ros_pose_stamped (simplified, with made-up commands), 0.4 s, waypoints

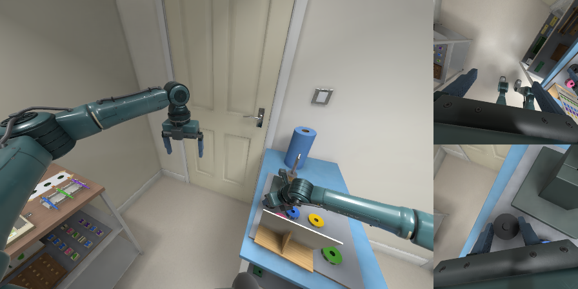R 537 -152 29, 44 18 -88, 39 -92 0, 49. L 524 201 256, 0 0 -100, 0 -100 0, 110. Base. Camera 117 15 570, 83 14 -55, 16 -99 0
right_pose: {position: {x: 0.5367, y: -0.1516, z: 0.0285}, orientation: {x: -0.950, y: -0.193, z: -0.240, w: 0.047}}
right_gripper: {position: 0.0493}
left_pose: {position: {x: 0.5235, y: 0.2006, z: 0.2564}, orientation: {x: 1.000, y: 0.000, z: 0.000, w: 0.000}}
left_gripper: {position: 0.1100}
base: {forward: 0.0000, left: 0.0000, turn_left: 0.000}

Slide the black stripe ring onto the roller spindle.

right_pose: {position: {x: 0.5376, y: -0.1534, z: 0.0576}, orientation: {x: -0.950, y: -0.193, z: -0.240, w: 0.047}}
right_gripper: {position: 0.0460}
base: {forward: 0.0002, left: -0.0005, turn_left: 0.001}
